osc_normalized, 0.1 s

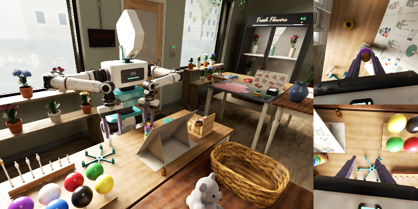R 433 -330 218, 15 -1 -99, -10 -99 0, 68. L 395 -52 179, 1 0 -100, 88 47 1, 34. Base. Camera 1174 -702 733, -68 63 -38, 67 74 3

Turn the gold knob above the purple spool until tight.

[0.000, 0.000, 0.000, 0.000, 0.000, 0.000, -0.06, 0.002, 0.001, 0.000, 0.001, 0.000, -0.082, 0.36, 0.000, 0.000, 0.000]
